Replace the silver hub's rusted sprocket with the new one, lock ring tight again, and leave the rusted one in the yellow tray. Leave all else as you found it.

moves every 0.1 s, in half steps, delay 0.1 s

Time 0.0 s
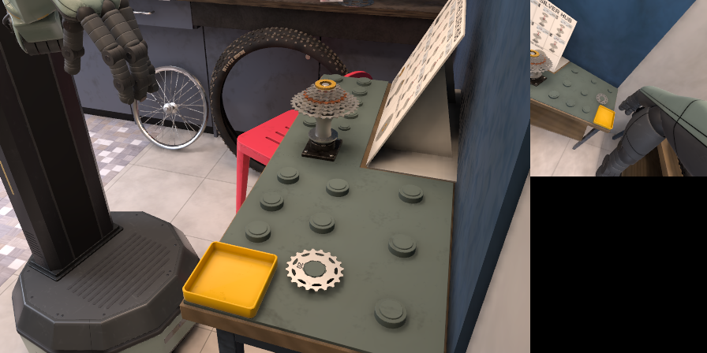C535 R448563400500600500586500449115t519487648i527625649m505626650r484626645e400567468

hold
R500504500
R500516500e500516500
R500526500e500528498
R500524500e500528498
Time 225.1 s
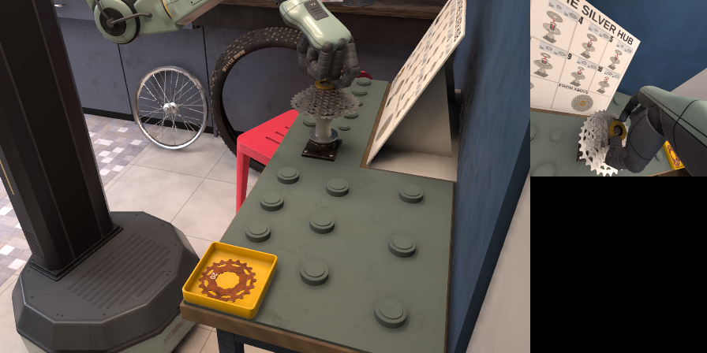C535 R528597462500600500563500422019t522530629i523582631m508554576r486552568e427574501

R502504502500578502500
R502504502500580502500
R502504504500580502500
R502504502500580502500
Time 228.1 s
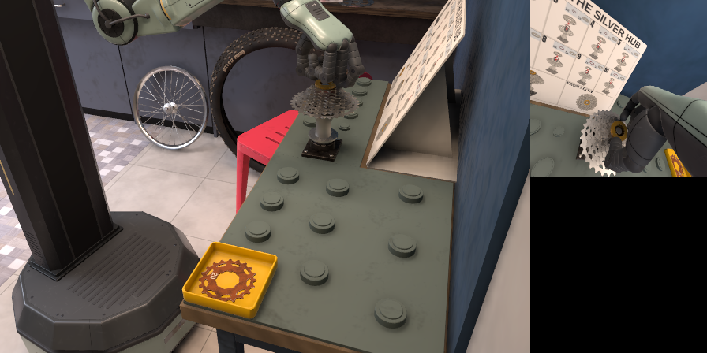C535 R528598462500600499584500446023t522527628i522586630m508553590r487549579e425574499

R500500498502430500500
R500500498502430500500
R500500498502430498500
R500500498502430498500
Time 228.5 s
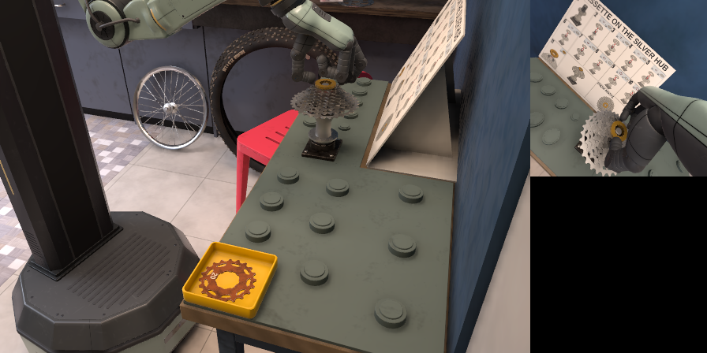C535 R528598462500600500600500490023t522527628i522586630m508553590r487549579e425574495

R500500500502428500500
R500500498502426500500
R500500498502424500500
R500500500502420500500
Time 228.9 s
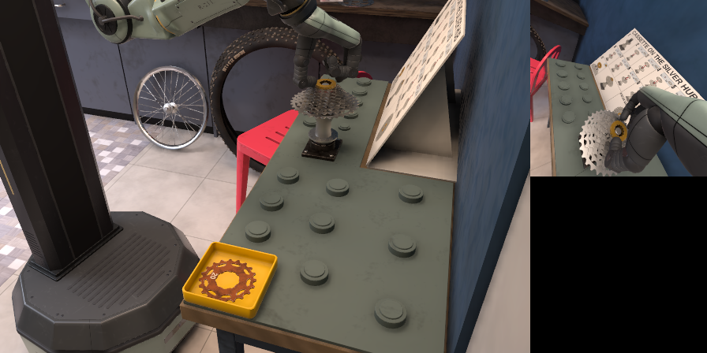C535 R528598462500600500589500545023t522527628i522586630m508553590r487549579e431568486

R500498500500420500500
R500498500500422502500
R500498500502426502500
R500498502502430502500
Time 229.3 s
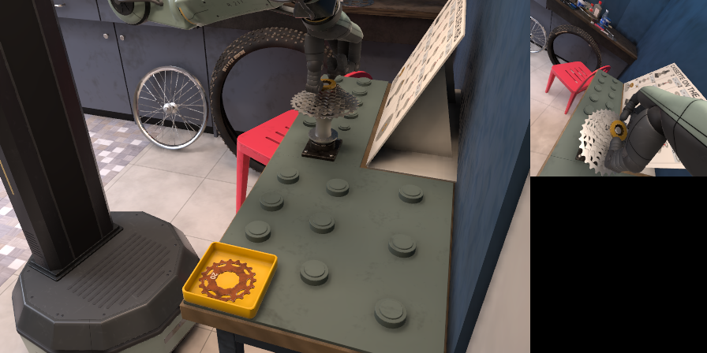C535 R528598462501600499547500588023t522527628i522586630m508553590r487549579e444557477

R500498500500450502500
R500498500500478500500
hold
R498498500
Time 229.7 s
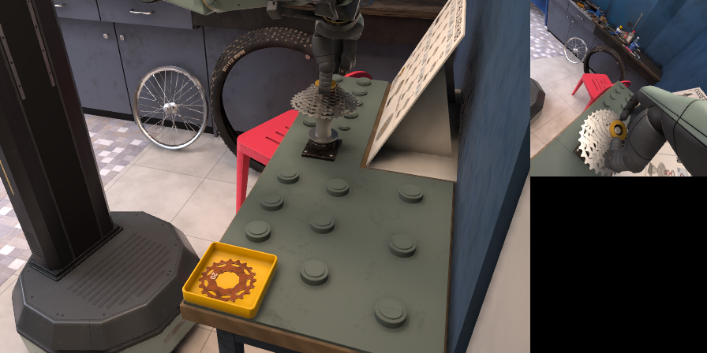C535 R528598462501600500518500598023t522527628i522586630m508553590r487549579e453546473

hold
Rt500503500i500496500
Rt500505500
Ri500495500
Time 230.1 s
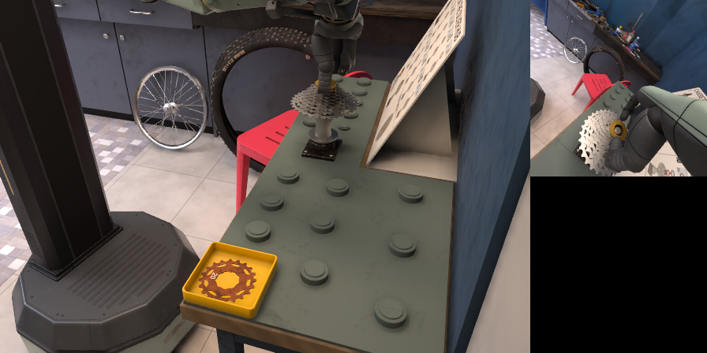C535 R528598462500600500519500598021t522528628i522584630m508553590r487549579e453546473

Rt500499500i500500501
Rt501504498i501496498m500500498r500500499
Rt501512496i502488495m500499496r500500497
Rt503521492i504480490r500500496
Rt502522492m500500496
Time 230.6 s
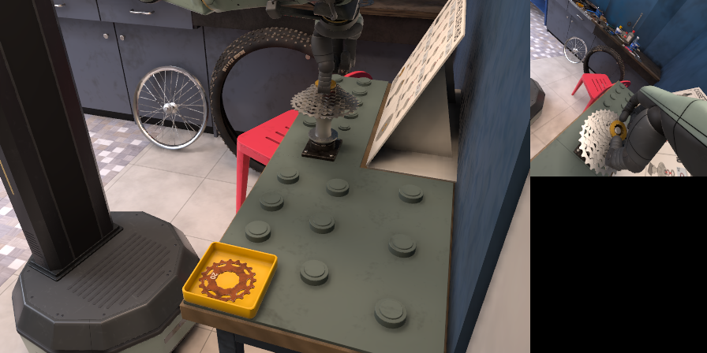C535 R528598462500600500519500598018t522529628i523582630m508552588r487549578e453546473

R500500502500518500500i504479490m500500496r500500497
R500500500500548500500m500500496r500500497
R500502500502566500500i502480491m500500496r500500497
R500502500502574500500t503520492i502481491m500500496r500500497
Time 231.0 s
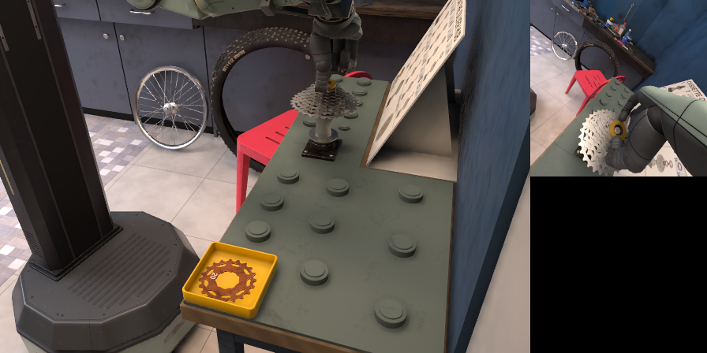C535 R528598462500600500535500594018t522530629i525581631m508552583r487549574e449551475

R500502500500580500500t503519492i502482491m500500496r500501497
R500502500500580500500t502518493i503484492m500500497r500501497
R500502500500578498500t502517494i502484493m500501498r499501497
R500502500500578498500t502516494i503485493m500501498r499501498
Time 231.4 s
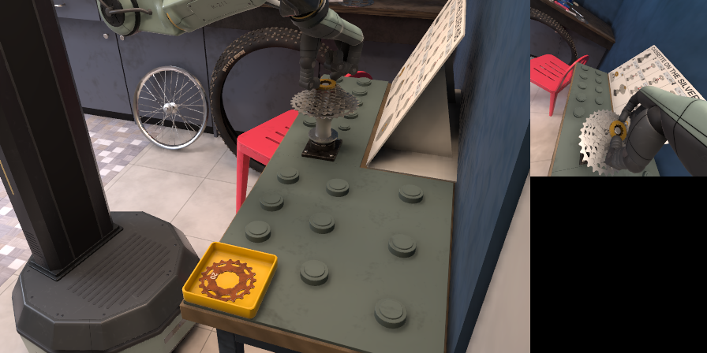C535 R528598462499600500581501558018t522530629i523581631m508552578r487550570e436564482

R500502500500576498500m500502498r499501498
R500502502500574500500t502515494i503486493r500502499
R500502502500572500500
R500502502500572500500
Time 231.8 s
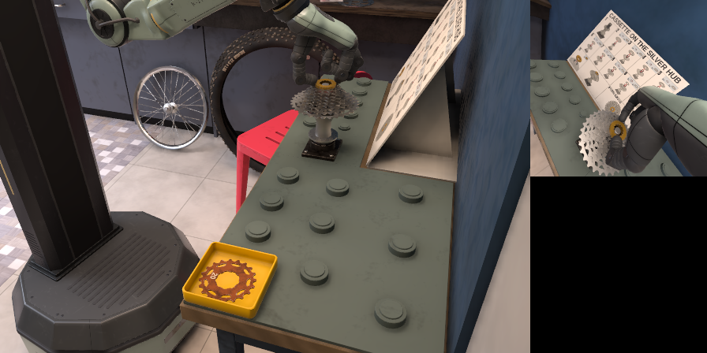C535 R528598462500600501600500504019t521530629i524581631m508554576r486551567e427572491

R500502502498572500500
R500502502498570500500
R500502502498570500500
R500502502498572500500
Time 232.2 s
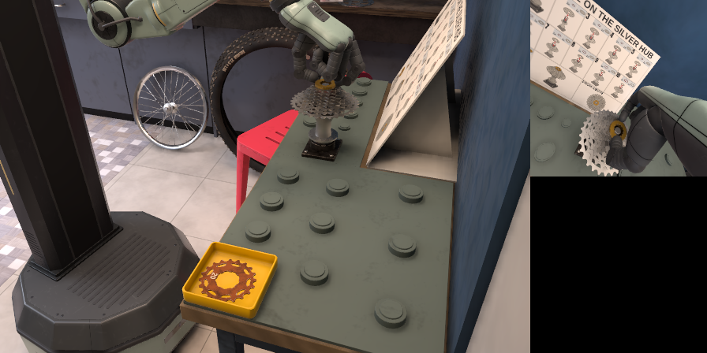C535 R528598462500600501587500451019t521530629i524581631m508554575r486552567e425574498

R500502502500574500500
R502502502500574500500
R502502502498576502500
R502502502500578502500
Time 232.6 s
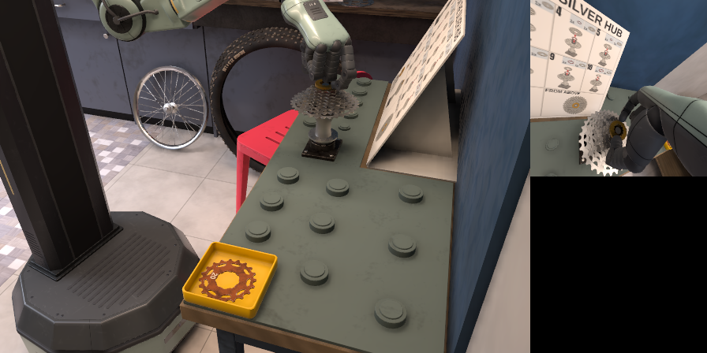C535 R528598462501600501548500412019t521530629i524582631m508554575r486552567e431572503

R502502502500580502500
R502502502500582502500
R502502502500576502500t503516494i501485494
R502502502500546502500
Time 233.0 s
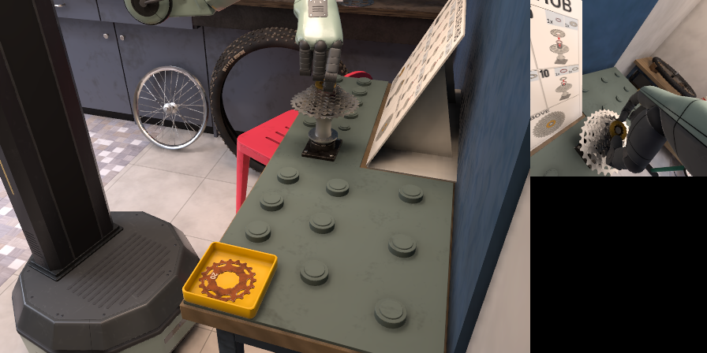C535 R527598462501600501488501401019t521530629i524582631m508554575r486552567e445564504

R502502502500516502500
hold
hold
Rt502512496i502488496
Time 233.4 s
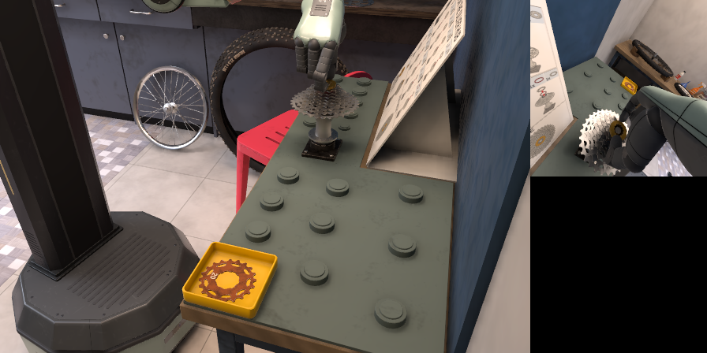C535 R528598462500600500468500405019t522530629i523582631m508554575r486552567e450559504

Rt501504499i501496499
Rt500499500i500501500
hold
Rt500498500
Rt500498500i500501500
Rt500496500i500503500
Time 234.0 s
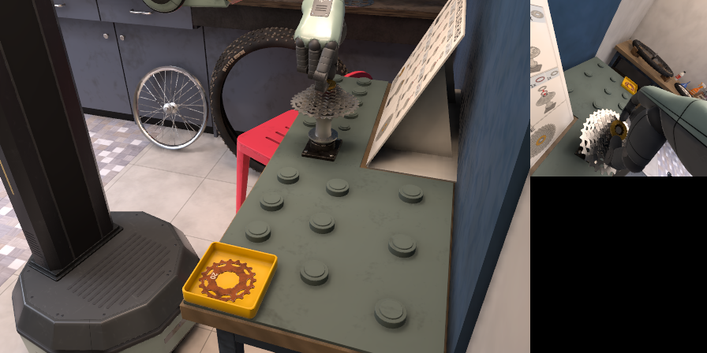C535 R528598462500600500468500405021t522529629i523583631m508554575r486552567e450559504

Rt500497500i499504500
hold
Ri500501500m500499506r500498505
R498500498500494500500t500501500m500499507r500499506
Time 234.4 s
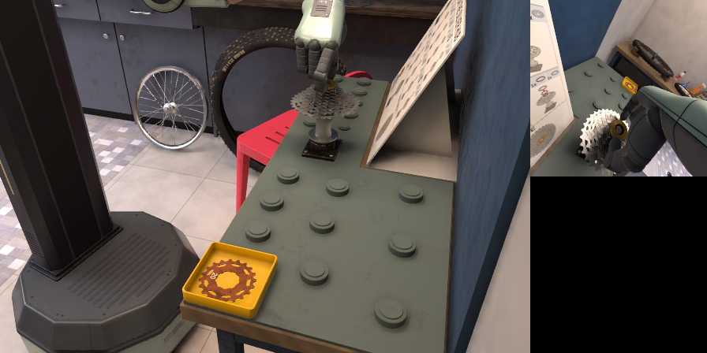C535 R528598463500600500468500405025t522526629i522587631m508554575r486552567e450559504

R500500498500466500500m500500507r500499506
R500500500500434500500i500499500m500500507r500499506
R498500500500422498500m500499506r500499505
R498498498500420498500m500499505r500498505
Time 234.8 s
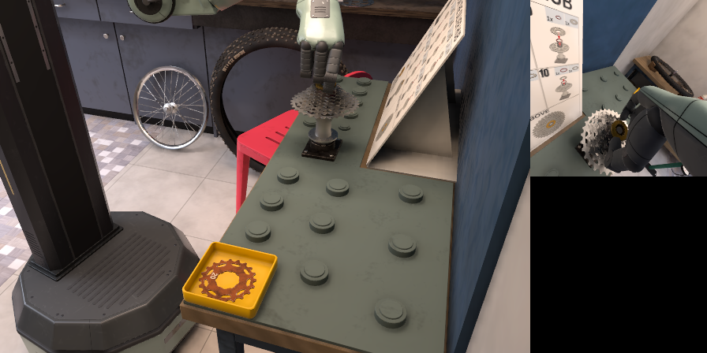C535 R528598462499600501502501400024t522527629i522586631m508553585r486550576e444564504

R498498498500422498500
R500500500500424498500m500500502
R500502498500426498500
R500500498500426498500
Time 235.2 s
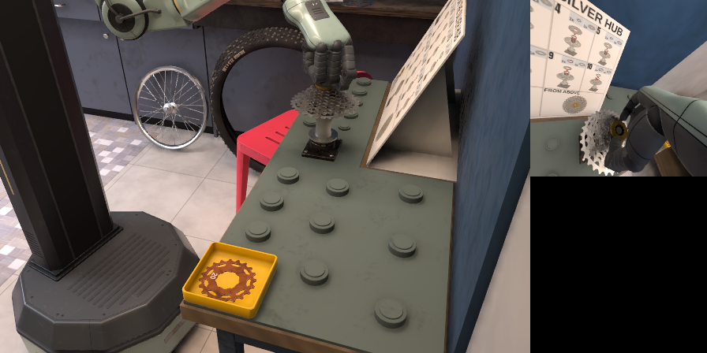C535 R528598462499600500558501418023t522527629i522586631m508552589r486548579e431572503

R500500500500428498500
R500500500500430498500
R500500498502428498500
R500500498502430498500
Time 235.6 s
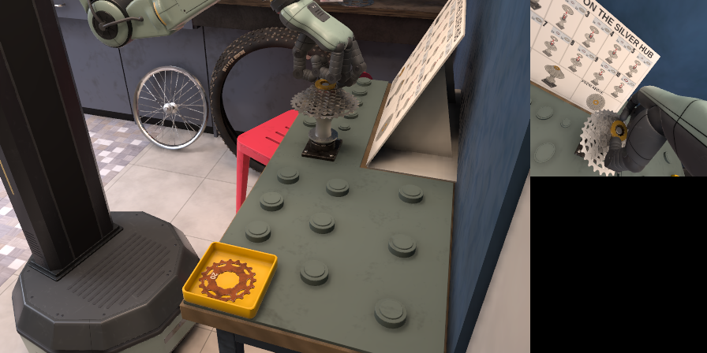C535 R528598462499600499592500461023t522527629i522586631m508552590r486548579e425574498

R500500498502430498500
R500498498502430500500
R502498498502428500500
R502500500502426500500
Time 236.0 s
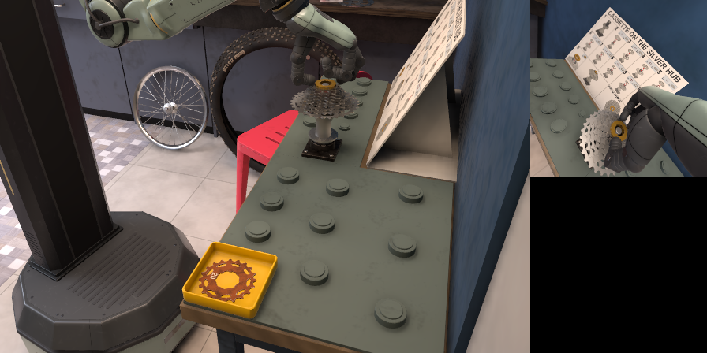C535 R528598462500600499599500515023t522527629i522586631m508552590r486548579e427572491

R500500500502424500500
R500498500502422500500
R500498500502420500500
R500498498500422500500
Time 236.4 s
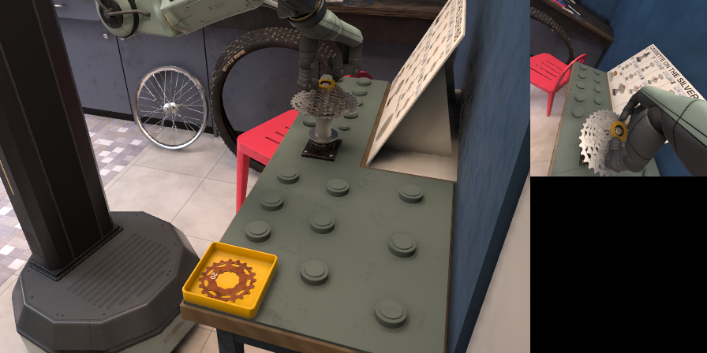C535 R528598462501600500568500574023t522527629i522586631m508552590r486548579e439561480

R500498500500424502500
R500498502502428502500
R500496500502444502500
R500498500500472500500
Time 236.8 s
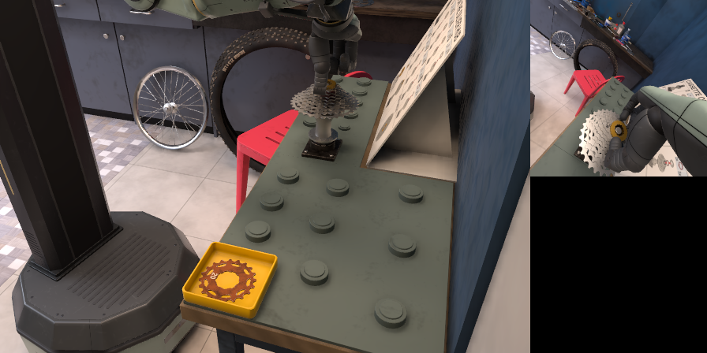C535 R528598462500600500525500597023t522527629i522586631m508552590r486548579e450550475

hold
hold
R500498500
Rt500503500i501496500
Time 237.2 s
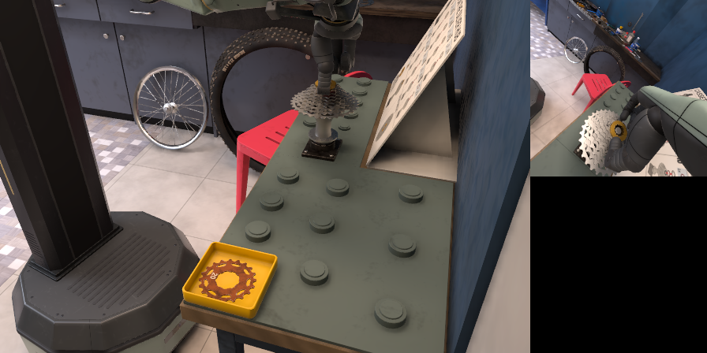C535 R528598462501600500518500598023t522527629i522586631m508552590r486548579e453546474

Rt500505500i501495500
Ri501495500
Rt500501499i500499499
Rt501508497i501492496m500500497r500500498
Rt501516493i502484492m500499496r500500496
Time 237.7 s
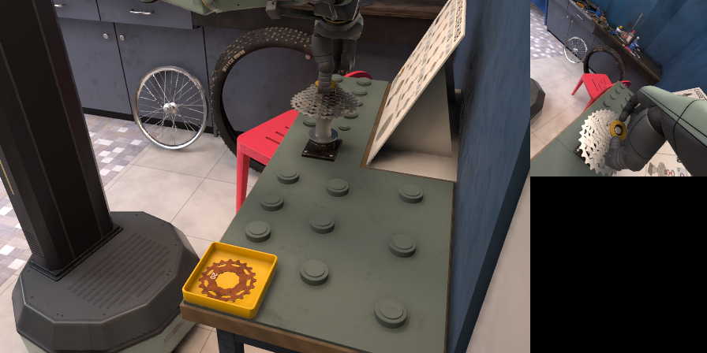C535 R528598462501600500519500598019t522529630i523582631m508552590r486548579e453546473

Rt502522491i503481491
Rm500500496r500500496
R500500500500514500500t502523491i504480491m500500496r500500497
R500500500500542500500m500500496r500500497
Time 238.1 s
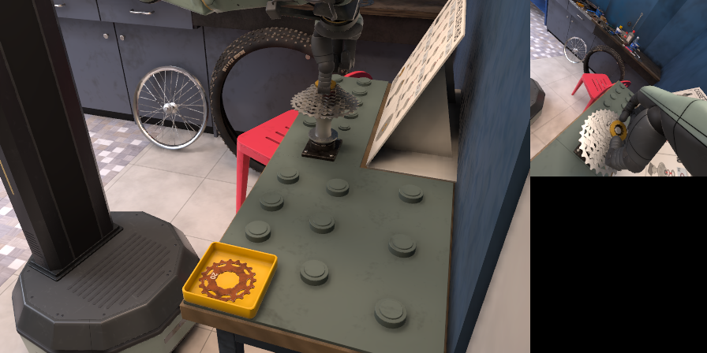C535 R528598462501600500519500598018t522529629i523581630m508552585r486548575e453546474

R500500500500564500500t503522491m500500496r500501497
R500502500502572500500t503521491i502481492m500500496r500501497
R500502500502576500500t504520491i502482492m500500496r500501497
R500502500500580500500t503519492i502484493m500501497r500501497
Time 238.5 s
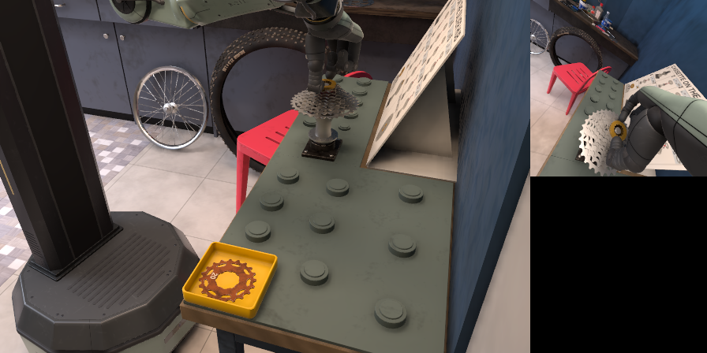C535 R528598462500600500558500582018t521529630i524581630m508552580r486549571e443558478

R500502500500580500500t503518492m500501498
R500502500500578500500i503485494m500501498r500501498
R500502500500576500500t503517493i502486494m500501499r500502499
R500502500498574500500t503516493m500501499
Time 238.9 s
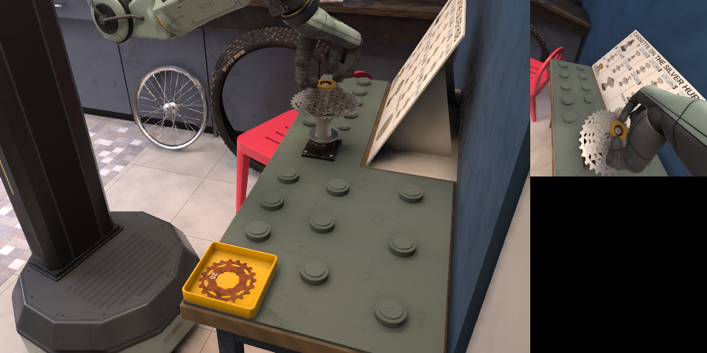C535 R528598462500600501594500534019t521529630i523581630m508553577r486550568e431569486

R498502502498572500500
R500502502498570500500
R500502502500570500500
R500502502500570500500
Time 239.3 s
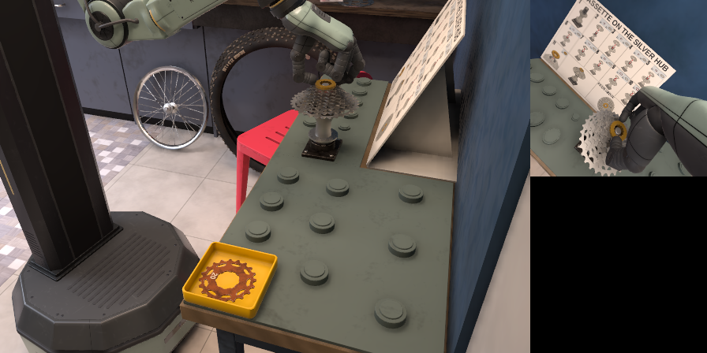C535 R528598462500600501598500479019t521529630i523581630m508554576r486552568e425574495

R500502502498572502500
R500502502498572502500i502487495
R500502502498572502500
R500502502500574502500
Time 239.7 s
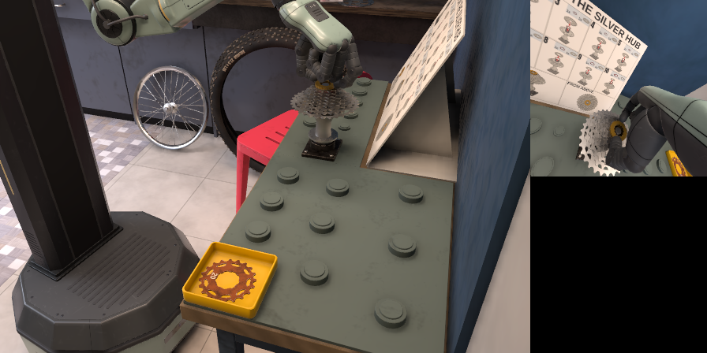C535 R528598462500600501572500431019t521529630i523581630m508554576r486552568e426574501

R500502502500576502500
R500502502500578502500
R500502502500580502500
R502502502500580502500
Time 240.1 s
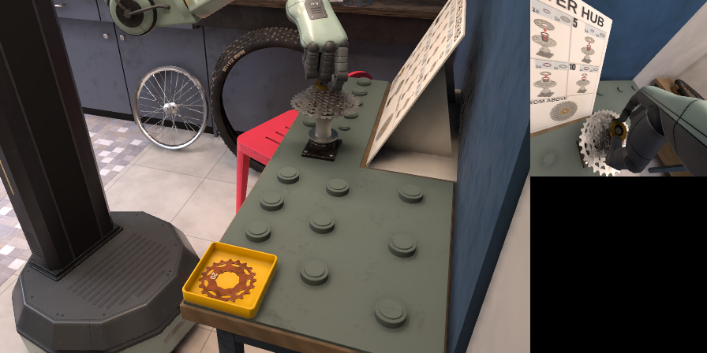C535 R528598462501600500514500401019t522529630i523581630m508554576r486552568e440567504

R502502502500578502500
R502502502500554502500
hold
R500502502502504502500
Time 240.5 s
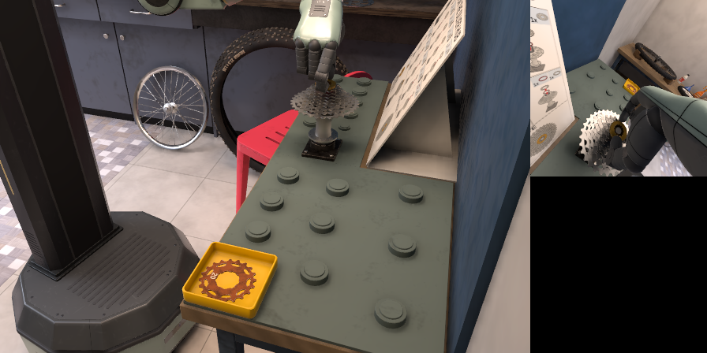C535 R528598462501600499469500405019t521529630i523581630m508554576r486552568e449560504

hold
Rt503514495i502489496
Rt501506498i501495499
Rt500499500i500500501
Ri500501500
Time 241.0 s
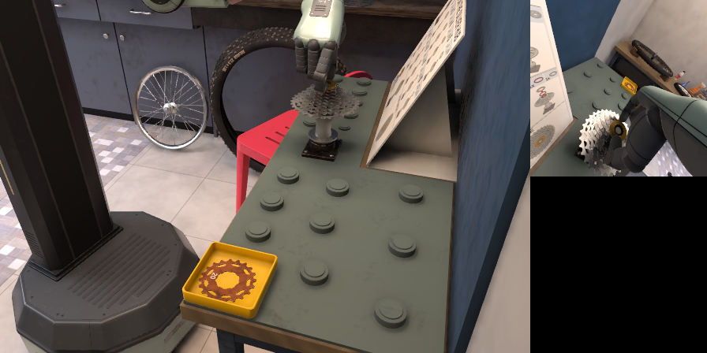C535 R527598462500600500467500405019t522529630i523581631m508554576r486552568e450559504

hold
Rt500498500i500502500
Rt500497500i499503500
Ri499504500
hold
Rm500499503r500499503
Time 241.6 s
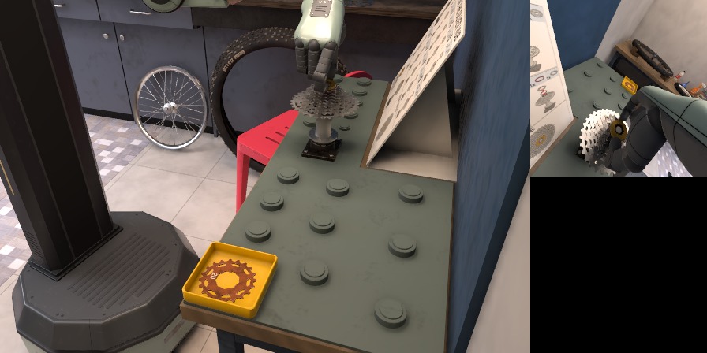C535 R528598462500600500468500405024t522526630i522585630m508554576r486552568e450559504

R500498500500498500500t500500499m500498508r500499506
R500500500500472500500m500498509r500499506
R500500500500438500500m500499508r500499506
R498500498500422500500m500501506r500498505
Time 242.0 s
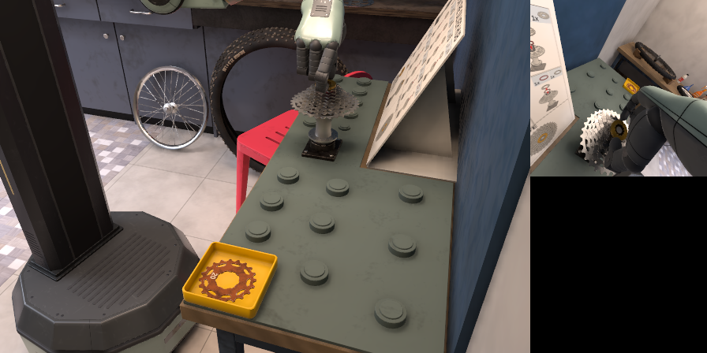C535 R528598462500600500476500403024t522526629i522586630m508552583r486551573e448561504

R498498498500420498500m500501504r500498505
R500500498500420498500
R500500498500424498500m500500501
R500500498500426498500m500500501r500500501
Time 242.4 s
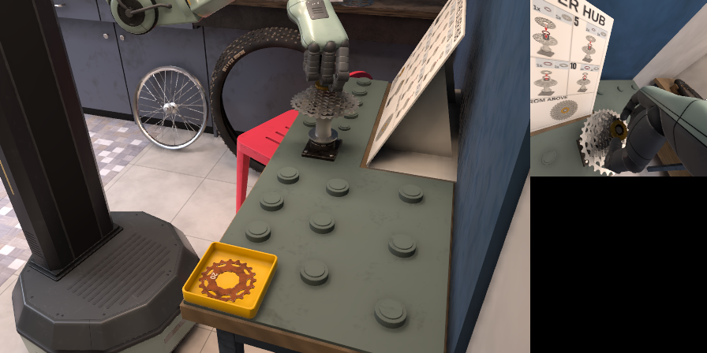C535 R528598462499600500543501410024t522526629i522586630m508553589r486549579e431572503

R500500500500426498500
R500500500500428498500
R500500498500430498500
R500500498502430498500
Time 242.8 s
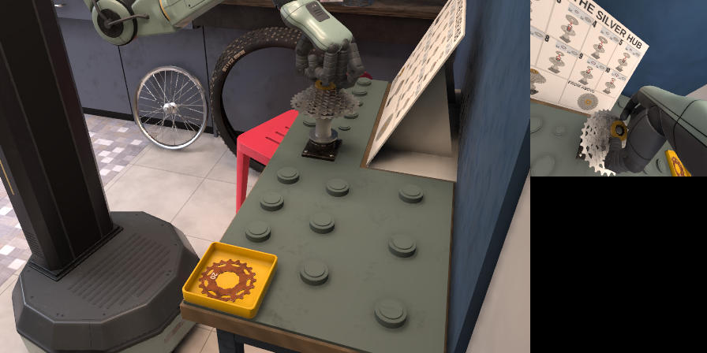C535 R528598462499600500581500441024t522526629i522586630m508553590r486549580e426574500

R500500500502430498500
R500500498502430500500
R500500498502430500500
R502500498502428500500
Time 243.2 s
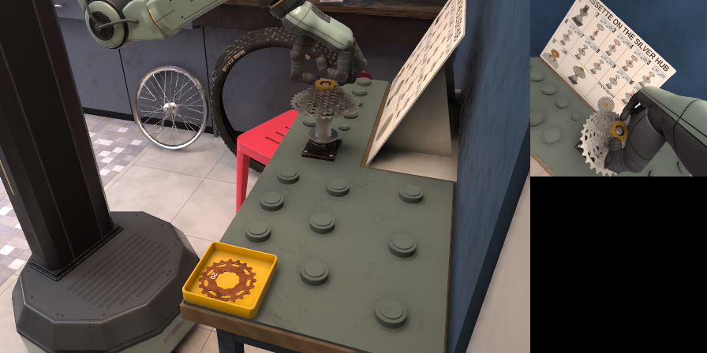C535 R528598462500600499600500492024t522526629i522586630m508553590r486549580e425573494

R500500500502426500500
R500498500502424500500
R500500498502422500500
R500500500502420500500
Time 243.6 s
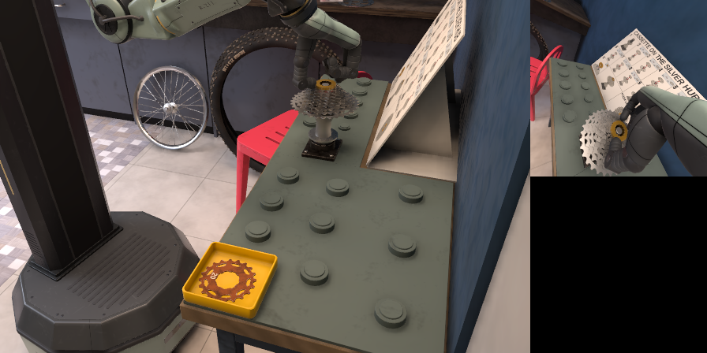C535 R528598462500600499588500547024t522526629i522586630m508553590r486549580e433567485

R500498500502420500500
R502498500502424500500
R500498500500428502500
R500496500500440502500
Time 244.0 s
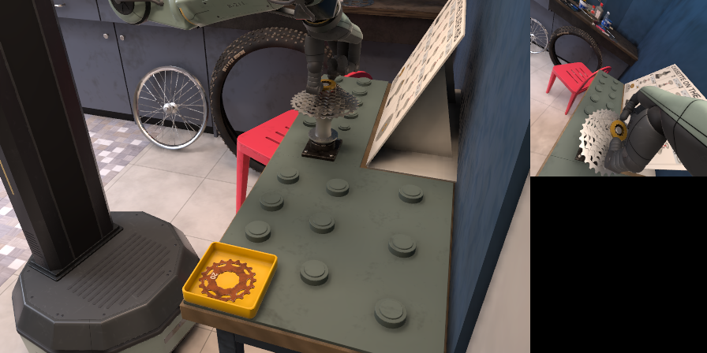C535 R528599462501600500546499589024t522526629i522586630m508553590r486549580e446555476

R500496500500468502500
R500498500500490500500
hold
hold
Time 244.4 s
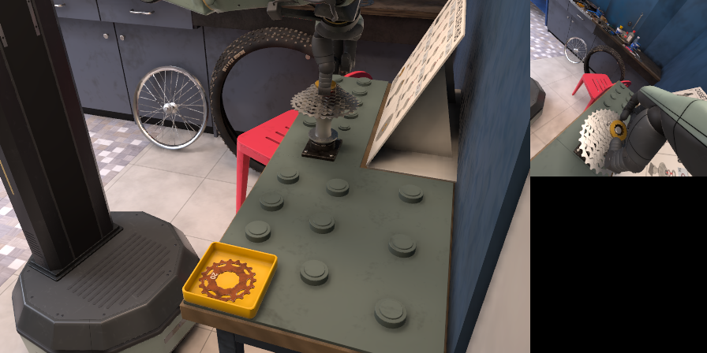C535 R528598462501600500518500598024t522526629i522586630m508553590r486549580e453546473

Rt500502500i500498500
Rt500505500i500495500
hold
Ri500495500
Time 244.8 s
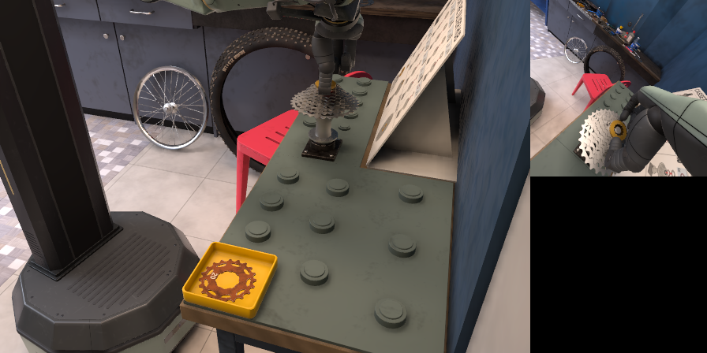C535 R528598462501600500518500598021t522528629i522584630m508553590r486549580e453546473

Rt500499500i500499500
Rt501502498i501496498m500500498r500500498
Rt501502499m500500497
Rt501503499i501496499r500500497
R498500500500510500500t500504499m500500498
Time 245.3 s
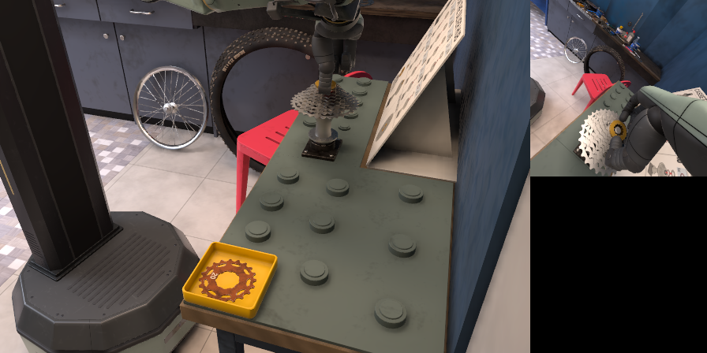C535 R528598462500600500518500598019t522529629i523582630m508553587r486549578e453546473

R498500500500538500500i500495499m500500498r500500498
R498502500500562500500t501505498i501494498
R498502500500572500500t501506498i501493498m500500498r500501498
R500502500502578500500
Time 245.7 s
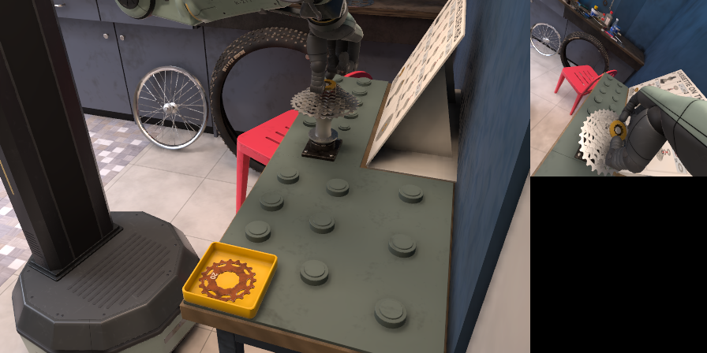C535 R528598462500600500550500587019t522529629i523582630m508553585r486549576e447554476

R500502500502582500500t501507497i501492497
R498502502500582500500
R498502502498582500500t501509497i501491497m500500499r500500499
R500502502500578500500
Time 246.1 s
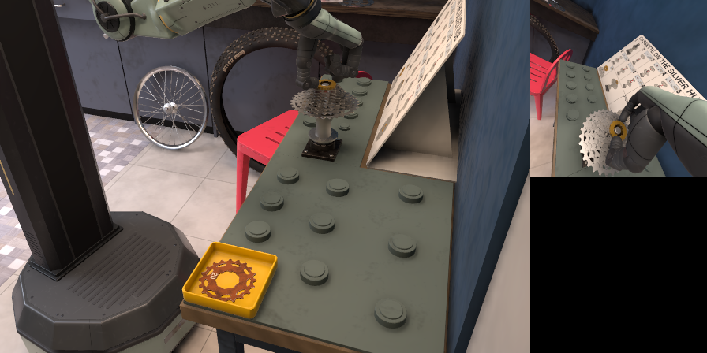C535 R528598462499600500591500541019t521529629i523582630m508553584r486550574e434566484

R500502502500576498500t502510496i502489496m500500498r500500499
R500502502498574500500
R500502502498572500500
R500502502498572500500t502512495i502488495m500500499r500500499
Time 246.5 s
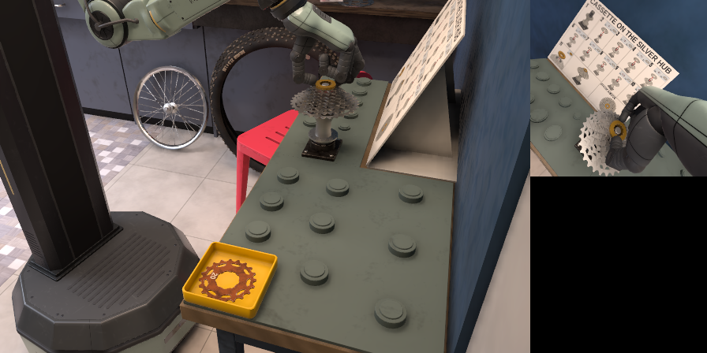C535 R528598462500600501599500484019t521529629i523582631m508553582r486550573e426573493

R500502504500570500500
R500502504500570500500
R500502504498570502500t502514495i502486495m500500499r500501499
R502502504498562502500
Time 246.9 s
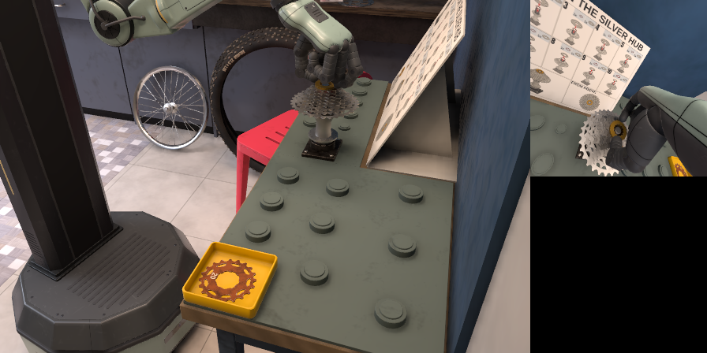C535 R528598462501600501576500435019t521529629i523582631m508553581r486550572e425575500

R502502502500552502500t502515494i502485494m500500499r500500499
R500502502500548502500
R500502502500546502500t505516493i503484493m500500499r500500499
R500502502500546502500
